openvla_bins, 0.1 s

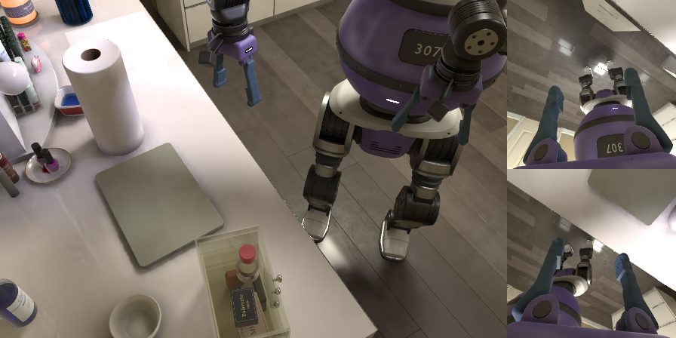R -35 -162 887, 5 70 72, -72 -47 50, 84. L 316 -71 786, 0 62 79, -96 -21 17, 100. Camera 892, -1 -61 -79

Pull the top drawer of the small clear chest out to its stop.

133 143 120 128 134 134 194 140 129 127 128 128 128 255
